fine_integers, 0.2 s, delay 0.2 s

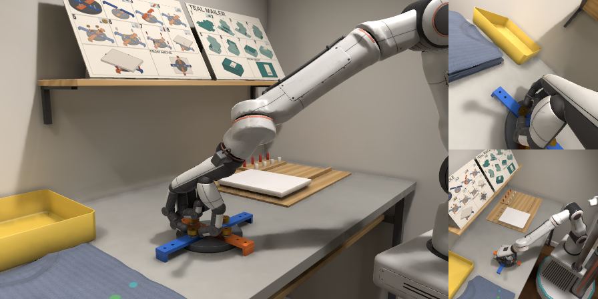R 414 524 24, 0 0 -100, 90 43 0, 15, tips 23 41 154, 27 91 156, 9 63 99, -14 59 88, -31 58 80. Base. Camera -263 913 358, 81 -56 -18, -57 -82 0
41355,52413,2380,-16729,-26525,-7,1489,2305,4064,15439,2652,9072,15579,873,6295,9919,-1411,5875,8833,-3104,5769,7968,0,0,0

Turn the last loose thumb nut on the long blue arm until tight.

41373,52405,2389,-16734,-26527,-1,248,660,4978,15467,4094,8257,15619,872,6295,9844,-1416,5870,8843,-3068,5773,7976,-1,8,-2
